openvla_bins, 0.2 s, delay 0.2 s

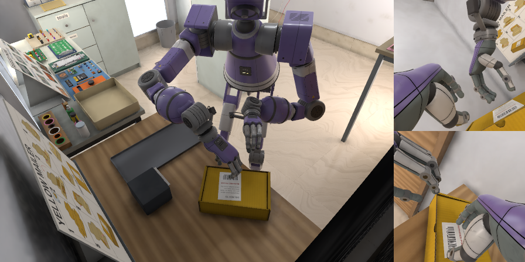R 105 123 938, 9 71 70, 78 38 -49, 49, tips 15 15 124, 21 79 126, 4 78 125, -13 78 122. L 186 60 965, -5 96 -28, 11 28 95, 27, tips 15 -26 124, 21 -68 125, 4 -68 125, -13 -68 121. Base. Camera 883, -8 -70 -71

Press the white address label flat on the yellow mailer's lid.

93 115 131 128 128 128 135 128 128 128 128 128 128 128 128 128 128 128 128 128 128 128 128 128 128 73 128 128 128 128 128 128 128 128 128 128 128 128 128 128 128
